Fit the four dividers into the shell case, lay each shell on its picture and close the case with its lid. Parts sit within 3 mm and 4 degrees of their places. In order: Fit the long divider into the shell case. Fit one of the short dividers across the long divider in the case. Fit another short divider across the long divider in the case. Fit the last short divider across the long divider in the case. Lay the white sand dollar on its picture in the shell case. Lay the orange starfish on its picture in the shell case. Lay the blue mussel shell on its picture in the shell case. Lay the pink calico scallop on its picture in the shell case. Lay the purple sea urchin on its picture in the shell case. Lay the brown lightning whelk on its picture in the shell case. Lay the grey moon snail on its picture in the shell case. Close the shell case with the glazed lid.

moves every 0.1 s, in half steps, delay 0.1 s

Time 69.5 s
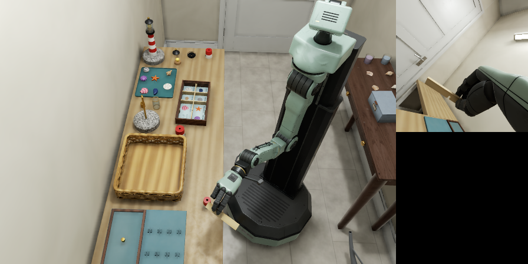C552 R522823399450564441465423446000t520546648i531565650m509565650r487552567e613846505

B495500506
B487500514
R501498502 B480500523
R503496503501500502500 B473499530
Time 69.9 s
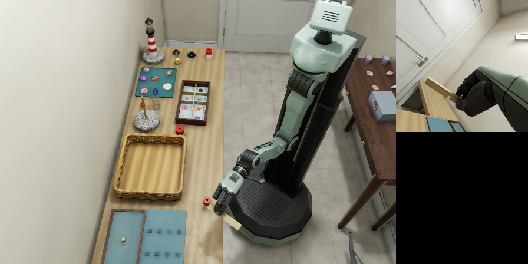C552 R527823398452564440466424445000t520546648i531565650m509565650r487552567e617846509

B466499537
R503500501 B460498543
Rt503513496i498493497 B455498549
R503498501 B450498553
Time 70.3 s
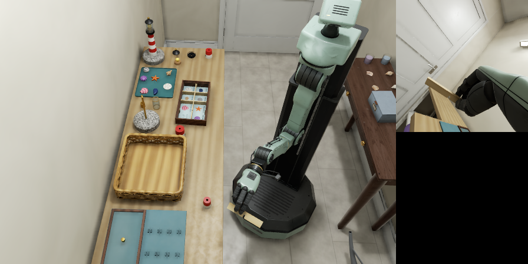C552 R557823400461564434475424440000t520546648i531565650m509565650r487552567e629846521

B446497557
B444497562
R502500502 B442496563
B440496564
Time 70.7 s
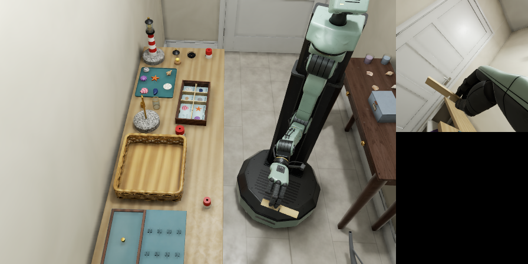C552 R590823408472564429485424437000t520546648i531565650m509565650r487552567e643846542

B439496564
B440496563
B442496562
B444497559
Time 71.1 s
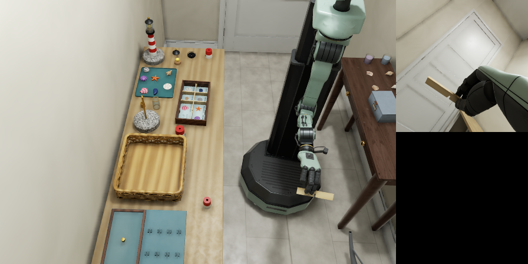C552 R633823429489564424500424436000t520546648i531565650m509565650r487552567e653846567

B448497555
B452497552
B457498546
R499502498 B462498539
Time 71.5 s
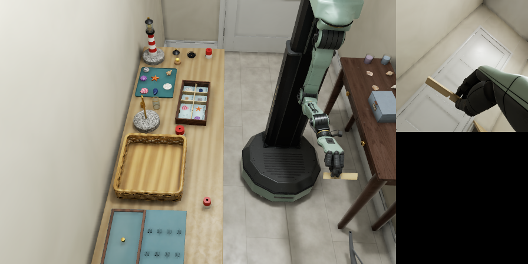C552 R661823449501564423510423436000t520546648i531565650m509565650r487552567e658846589

R497502497 B468498534
B474499527
B482499518
R499502497 B489499512
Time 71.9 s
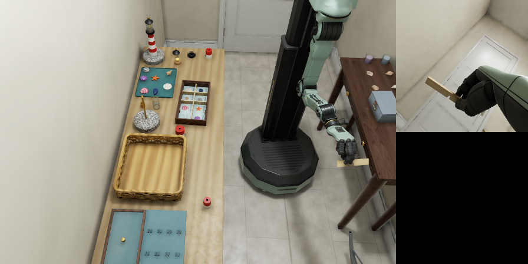C552 R673822462508564423516423438000t520546648i531565650m509565650r487552567e659846601

R497502497 B496499505
B496499497
B490499490
B483500480
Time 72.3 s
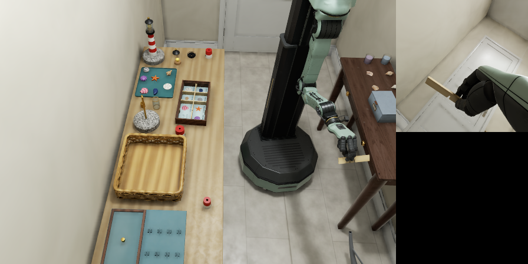C552 R672823463508564424515424437000t520546648i531565650m509565650r487552567e658846604

B476500469
R497498503 B470500460
B465501452
B460502444
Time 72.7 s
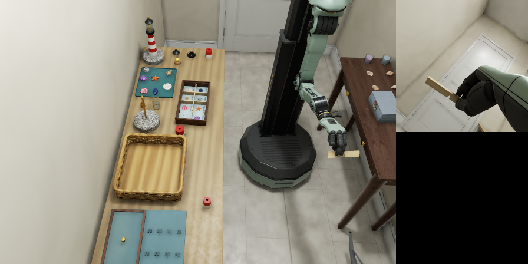C552 R658823474501564423510424436000t520546648i531565650m509565650r487552567e656846616

R499500502 B455502440
B452503437
R499498504 B449504433
B447504431
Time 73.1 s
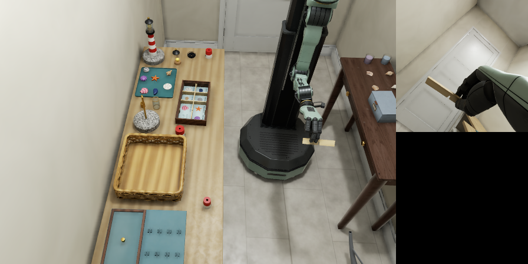C552 R627823500486564425497424436000t520546648i531565650m509565650r487552567e654846637

B446504432
R502500500500502500500 B445504432
B446504434
B448504436
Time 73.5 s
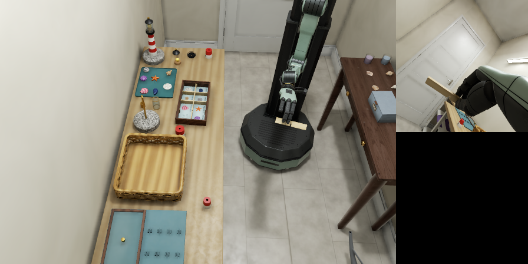C552 R605823528472564429485424437000t520546648i531565650m509565650r487552567e657846662

B450504439
B453504445
B458503451
B463503458
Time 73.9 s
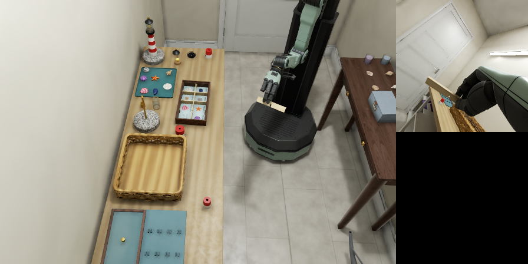C552 R587823565458564436473423442000t520546648i531565650m509565650r487552567e664846682

R501502498 B468502463
B474502471
R500502496 B480502478
B486502485
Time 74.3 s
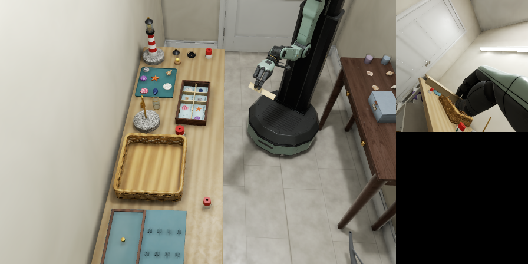C552 R582823582452564440467424445000t520546648i531565650m509565650r487552567e669846693

R500502496 B493501493
B501501495
B509501488
Rt501513496i498494498 B518501476
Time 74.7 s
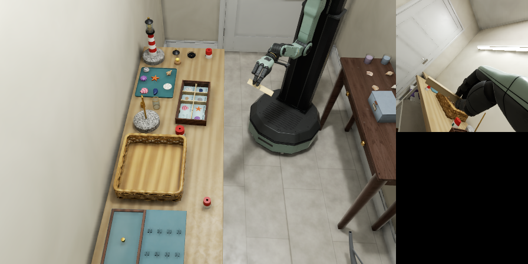C552 R581822585451564441466423445000t520546648i531565650m509565650r487552567e669846693

R496502500 B527500463
B534500451
R496504500 B540499444
B545498437
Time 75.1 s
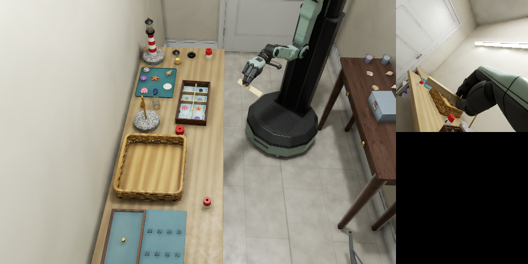C552 R557823587444564447460424450000t520546648i530565650m509565650r487552567e658846684

B549497433
B551497432
R497500502 B552496432
R498500501 B551496432
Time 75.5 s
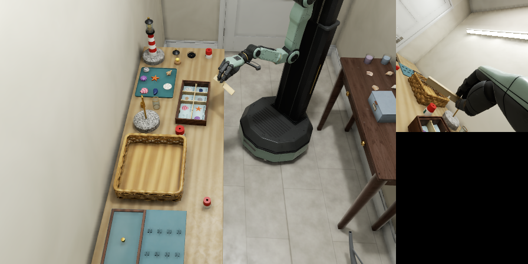C552 R520823597435564459451424458000t520546648i530565650m509565650r487552567e638846673

B548496438
B545497444
B539497452
B532497460
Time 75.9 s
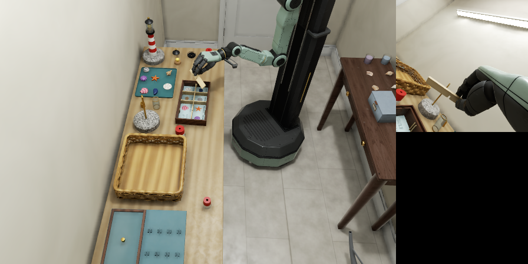C552 R489823612429564471444424467000t520546648i530565650m509565650r487552567e619846667

R503498500 B524498471
B516498483
R506498499 B508499493
hold
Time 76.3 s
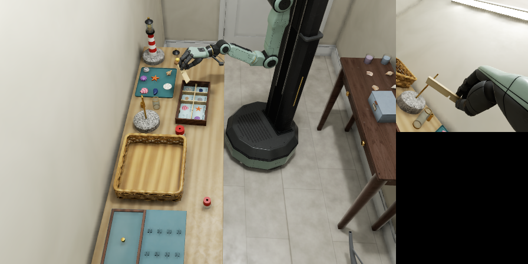C552 R478823619428564475442424471000t520546648i530565650m509565650r487552567e611846665

hold
hold
hold
R498502499500498500500
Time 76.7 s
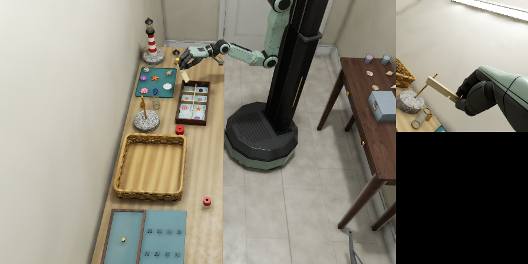C552 R479823619427564475442424471000t520546648i530565650m509565650r487552567e611846665

hold
hold
R500504493505496496500 B500500500
R502508484509488491500
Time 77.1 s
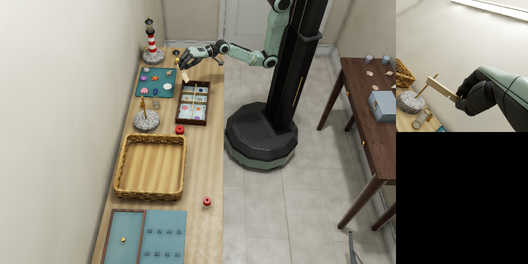C552 R479823618429565475442425469000t520546648i530565650m509565650r487552567e611846665

R501510474514482488500
R501512467518478486500
R504514463519476484500
R504514463519476484500
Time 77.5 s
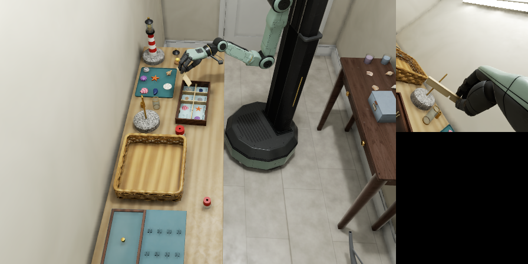C552 R480826611440575473441436451000t520546648i530565650m509565650r487552567e602845663

R502516462519474484500
R502518462520474482500
R501518464518474481500
R501520464517474483500
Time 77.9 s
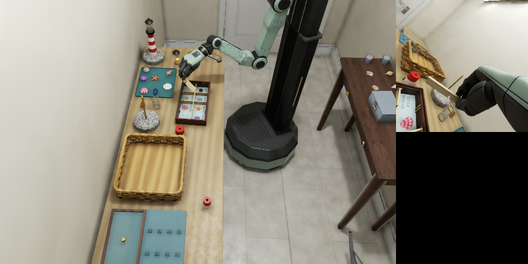C552 R481830604453585475445450433000t520546648i530565650m509565650r487552567e589843659

R504524463517474483500
R504526463517474483500
R502528462514474483500
R502532462514474483500
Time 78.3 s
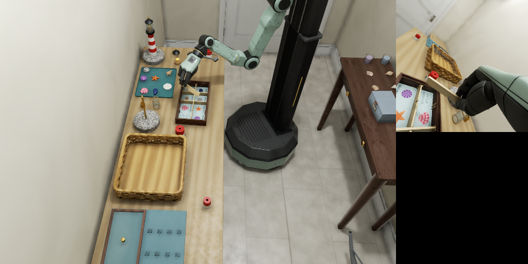C552 R483837595472594479456468416000t520546648i530565650m509565650r487552567e577840655

R502534462515472482500
R502536462514472483500
R502536462513472482500
R501538464513474482500
